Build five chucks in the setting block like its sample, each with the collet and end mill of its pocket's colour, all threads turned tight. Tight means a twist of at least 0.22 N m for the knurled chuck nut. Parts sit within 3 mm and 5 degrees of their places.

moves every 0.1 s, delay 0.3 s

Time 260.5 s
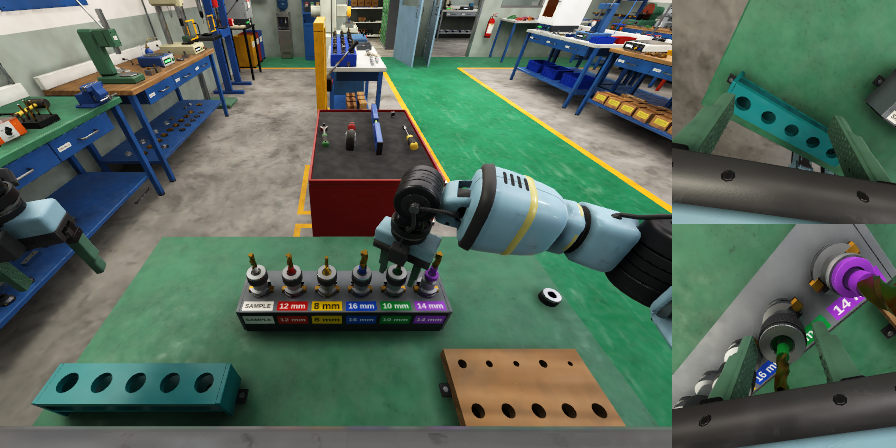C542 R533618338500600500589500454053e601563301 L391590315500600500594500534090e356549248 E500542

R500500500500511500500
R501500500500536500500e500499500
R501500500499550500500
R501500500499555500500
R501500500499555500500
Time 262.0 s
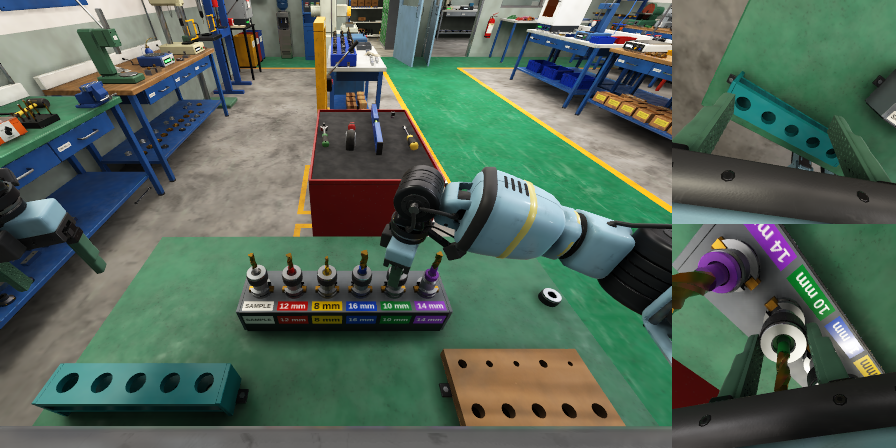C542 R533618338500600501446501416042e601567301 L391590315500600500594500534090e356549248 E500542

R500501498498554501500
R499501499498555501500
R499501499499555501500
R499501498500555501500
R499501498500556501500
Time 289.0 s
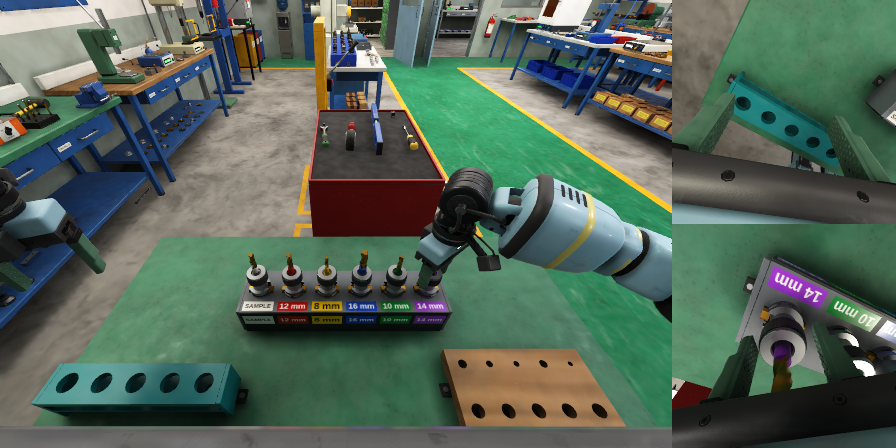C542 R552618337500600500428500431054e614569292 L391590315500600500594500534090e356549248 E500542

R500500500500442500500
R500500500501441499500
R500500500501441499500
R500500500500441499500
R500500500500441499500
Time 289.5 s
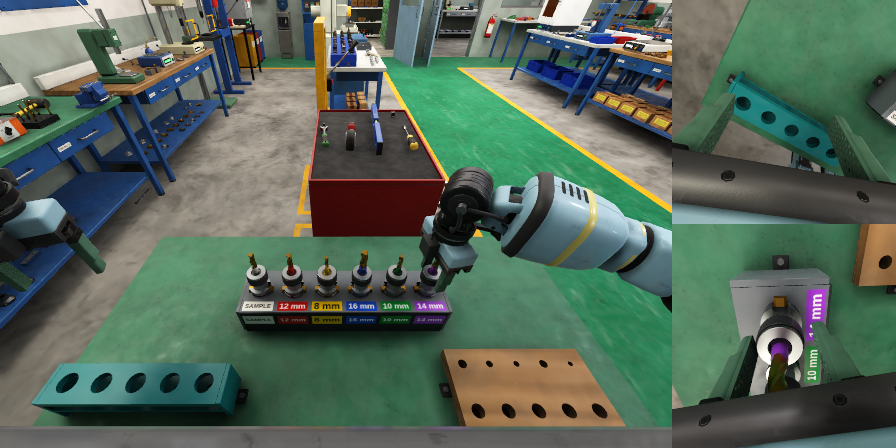C542 R552618337500600500530500404054e615566292 L391590315500600500594500534090e356549248 E500542

R500499500500441500500
R500499500500447500480
R500500500500478499500
R500501500500512500500e500497501
R501501500500536500500
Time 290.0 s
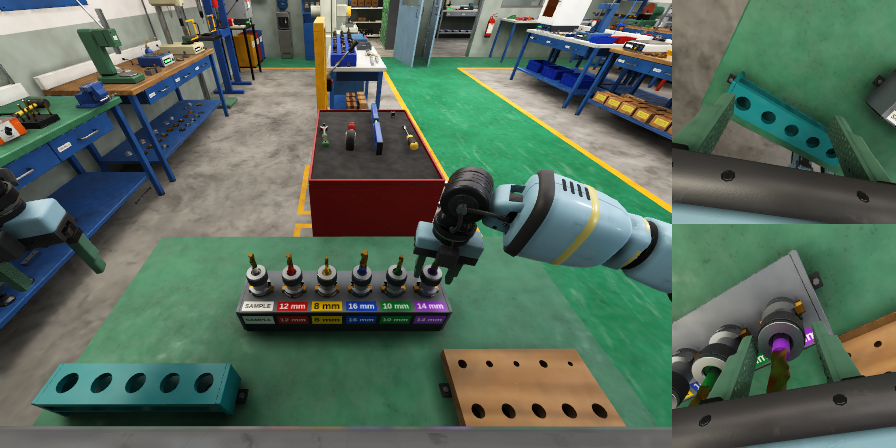C542 R552618337500600500599500483051e615564292 L391590315500600500594500534090e356549248 E500542

R501501500500549501500
R501501499499554501500
R501501499499556501500
R501501499499556500500
R502502499499555500500
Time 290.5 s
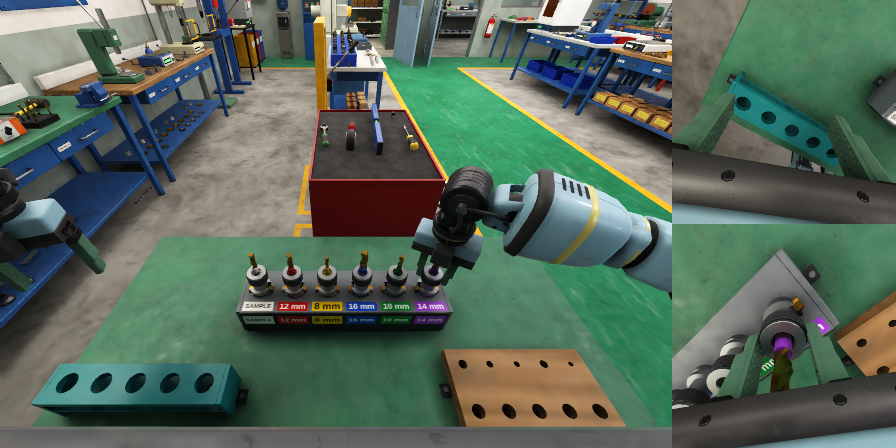C542 R552617337500600501576500435042e615564292 L391590315500600500594500534090e356549248 E500542

R502502498499555500500
R502502498499556500500
R502502498499555500500
R502502498498555501500
R502502497498555501500e500503499
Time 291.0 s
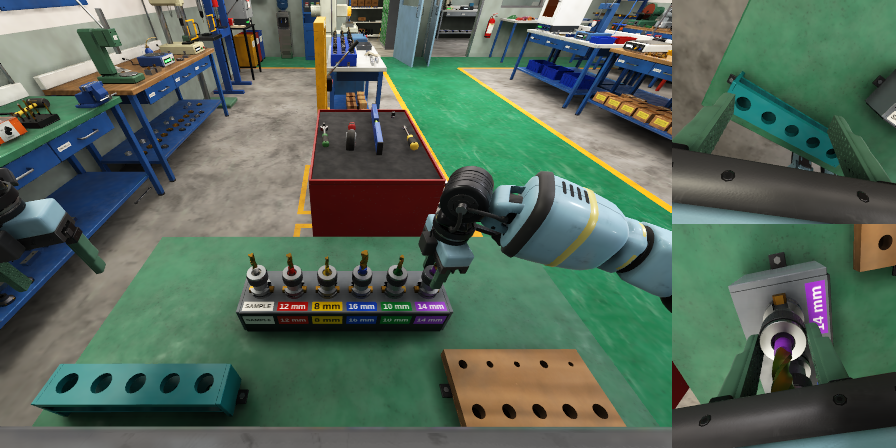C542 R552617337500600501494501400042e615566292 L391590315500600500594500534090e356549247 E500542

R501502497498556500500
R501502497498555500500
R501502497499555500500
R500502496499555500500
R500502496499555500500
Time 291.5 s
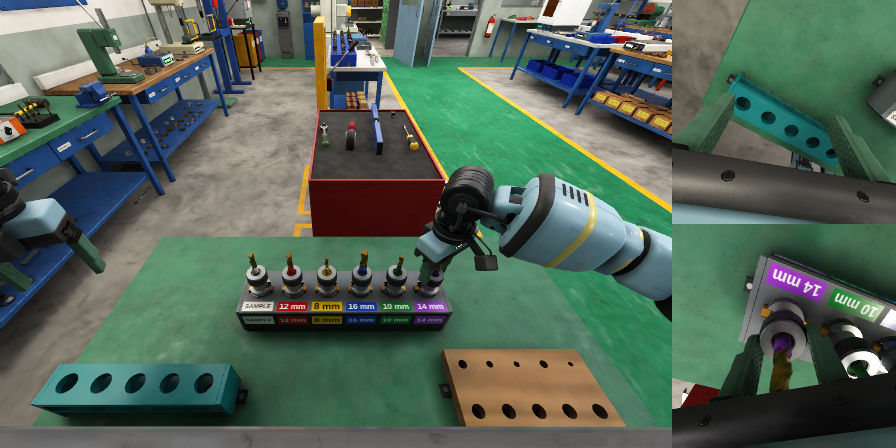C542 R552617338500600501411500455042e614568291 L391590315500600500594500534090e356549247 E500542

R500502496499555501500
R499502496499555501500
R499502497499556501500
R500502498499556501500
R502502499499556501500
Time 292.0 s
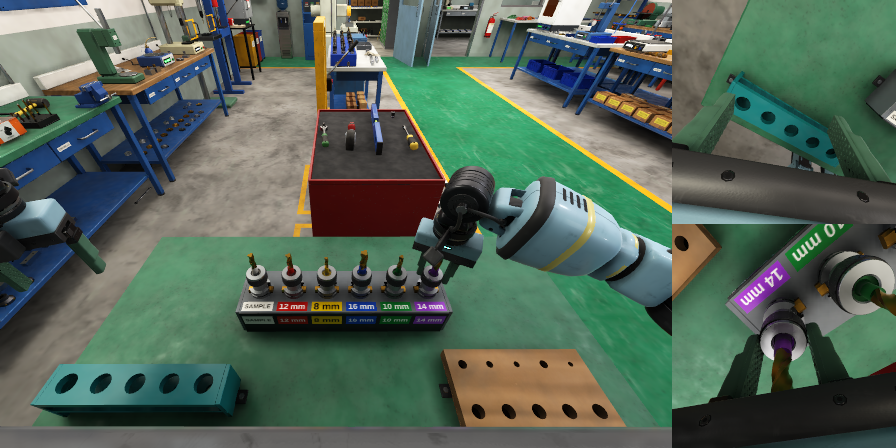C542 R552618337500600501420499561043e613573291 L391590315500600500594500534090e356549247 E500542

R502502499499553500500e498504499
R502501499499533500500
R501501498499513500500
hold
hold
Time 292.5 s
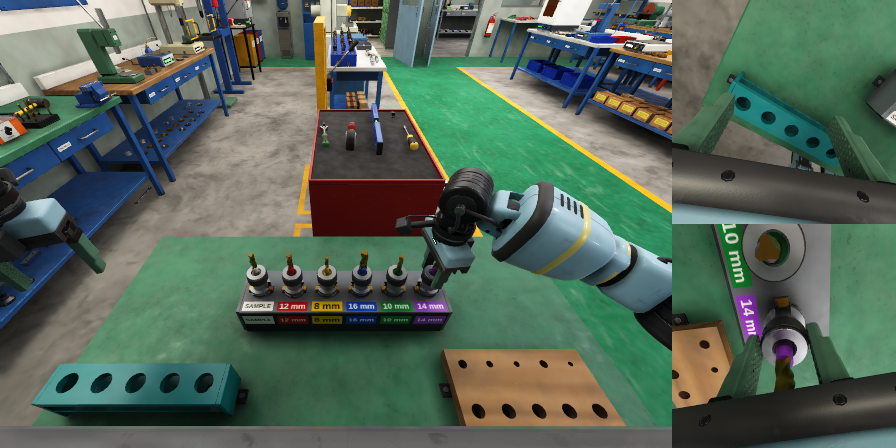C542 R552618337500600501494499600043e612576290 L391590315500600500594500534090e356549248 E500542

R501501498499492500511
R501500498499482499500
R501500498500467499500
R499499500500453500500
R500500500500447499500
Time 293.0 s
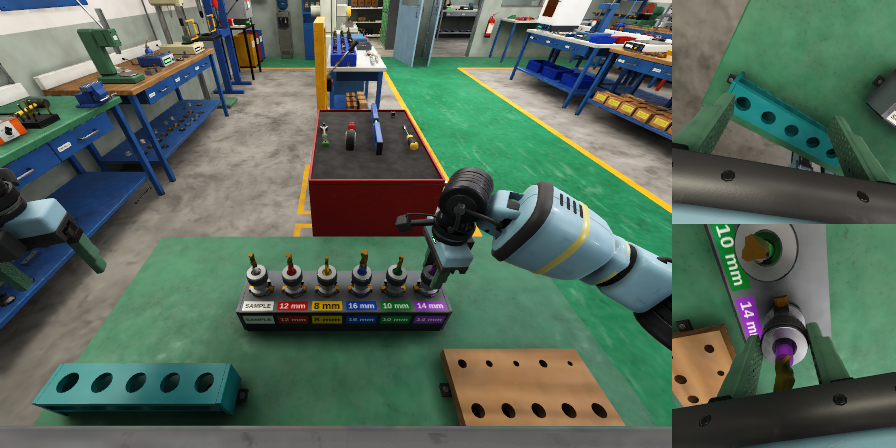C542 R552618337500600500492500600050e612576291 L391590315500600500594500534090e356549248 E500542

R500500500500452499480
R500500500500480500500
R500500500500512500500
R500501499500528500500
R501501499500532501500
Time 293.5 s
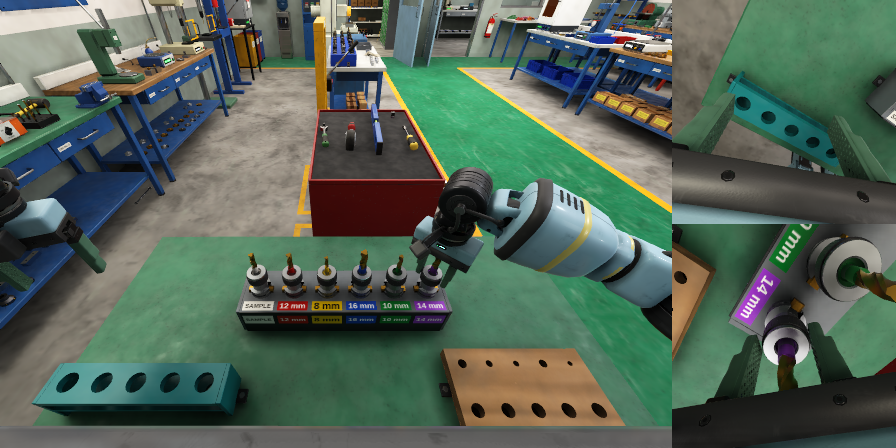C542 R552618337500600500423500563043e613573291 L391590315500600500594500534090e356549248 E500542

R502501499500533501500
R502501499499532500500
R501502499499521500500
hold
hold
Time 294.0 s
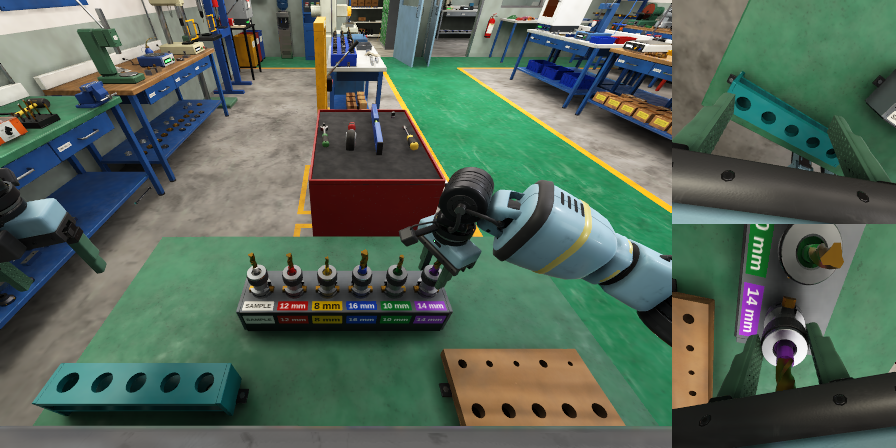C542 R552618337500600501462499593043e613575291 L391590315500600500594500534090e356549248 E500542

R502501498499503499514
hold
R501501499
hold
hold
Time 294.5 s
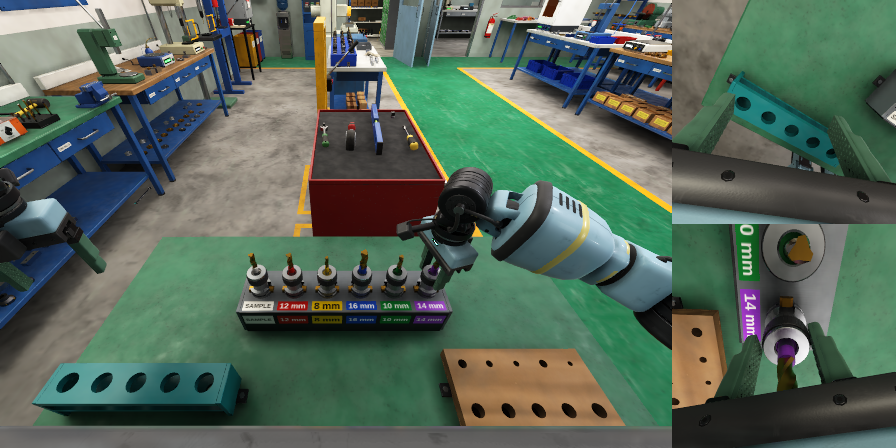C542 R552618337500600500473500596053e612575291 L391590315500600500594500534090e356549248 E500542

R500499500
R500496500
R500487500
R500476500e502486504
R500463500e504470507
R501454500500498500500e506459507
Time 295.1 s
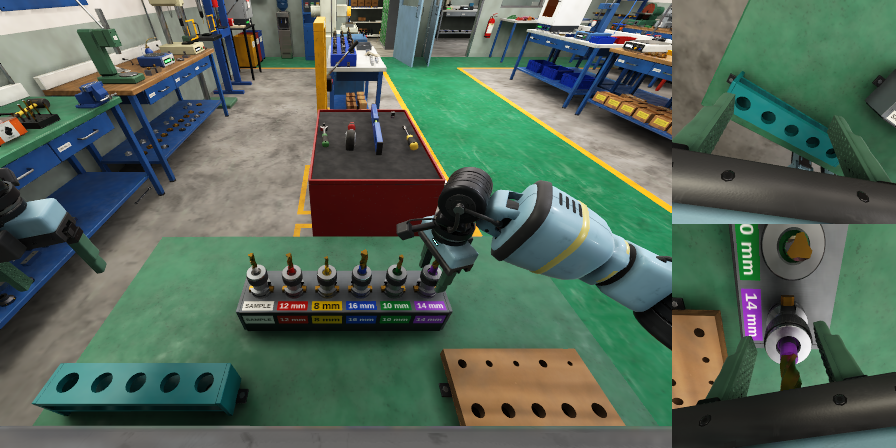C542 R552618337501600500474500597056e612575291 L391590315500600500594500534090e356549248 E500542

R504454497500486500500e507458504
R508460494500472500534e509465498
R516469489500463500500e514477491
R523478484500459499500e521479483
R528487480499457499500e524485478
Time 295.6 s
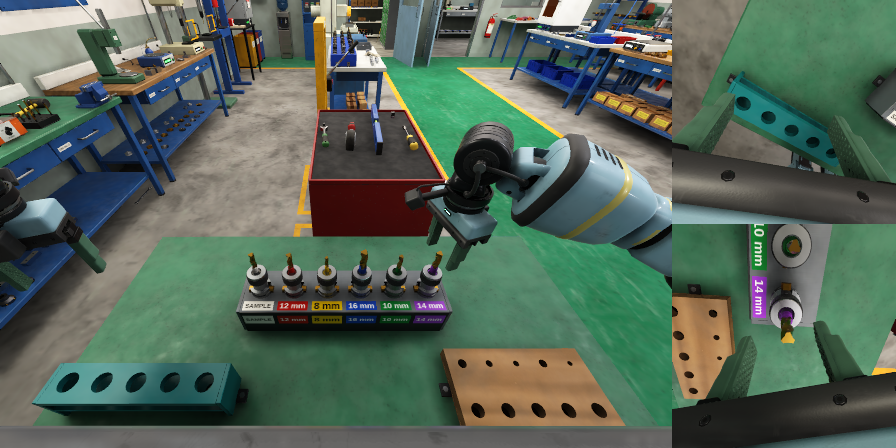C542 R553598337500600501466500594056e615559294 L391590315500600500594500534090e356549248 E500542

R528491480500459500500e524493475
R524497483500468500500
R518500488500479499500
R509500494500489499500
hold
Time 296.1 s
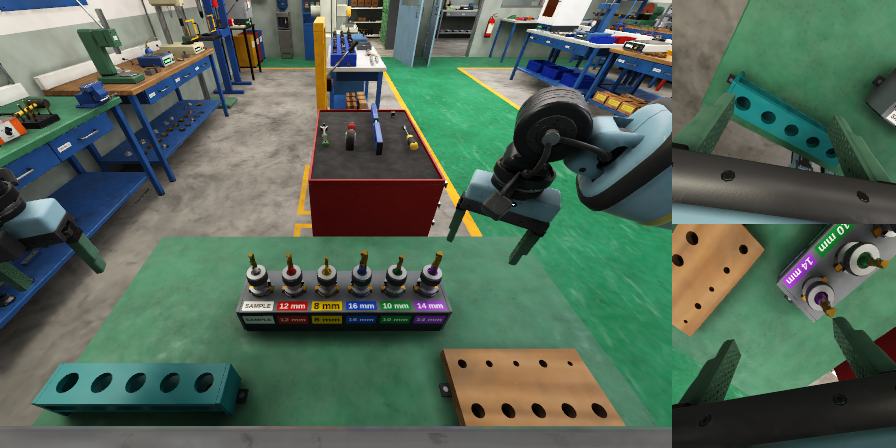C542 R565586328500600501411500545090e626549284 L391590315500600500594500534090e356549248 E500542

hold
hold
hold
hold
hold
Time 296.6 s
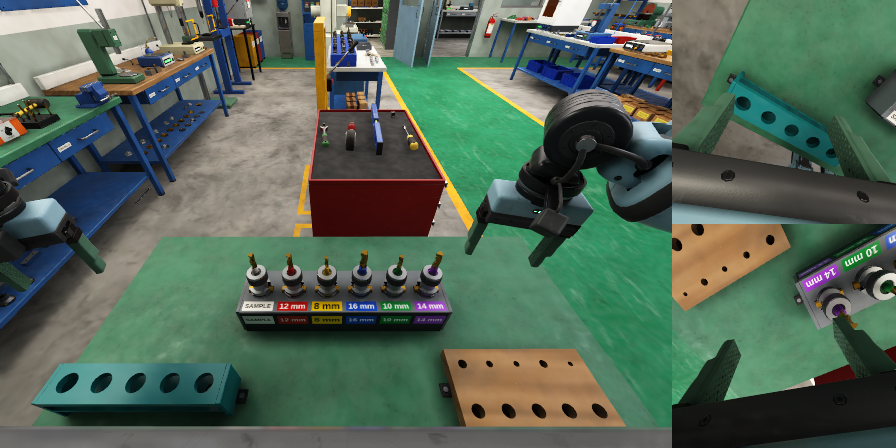C542 R570586324501600501403500526090e629550279 L391590315500600500594500534090e356549248 E500542

hold
hold
hold
hold
hold
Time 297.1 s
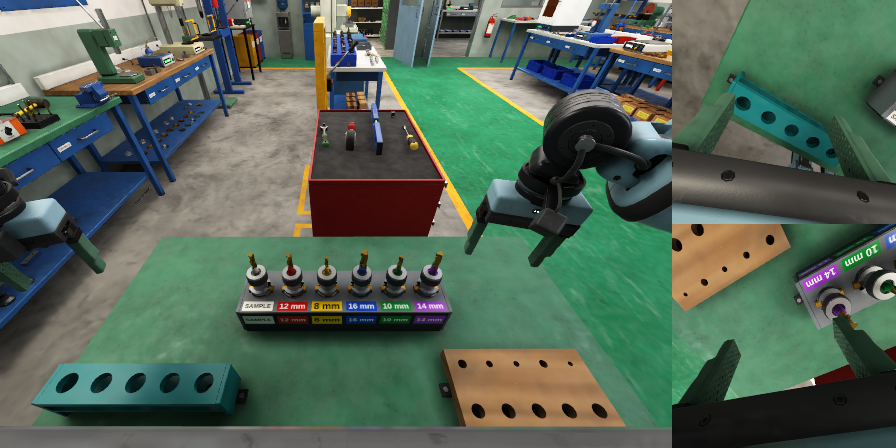C542 R569586324501600501404500526090e629550279 L391590315500600500594500534090e356549248 E500542

done
